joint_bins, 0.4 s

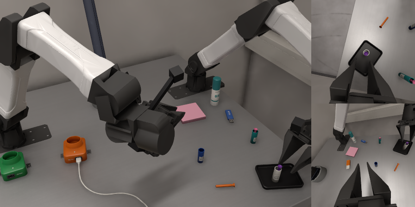R joints 30 28 83 60 34 107, 348 56 1022, -34 76 -56, 93 35 -9, 21. L joints -11 43 72 67 64 80, 507 272 896, 6 -44 -90, -100 -4 -5, 34. Camera 882 -270 1495, -72 37 -58, 45 89 -1

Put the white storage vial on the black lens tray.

128 128 128 128 128 128 71 113 112 130 129 128 128 117
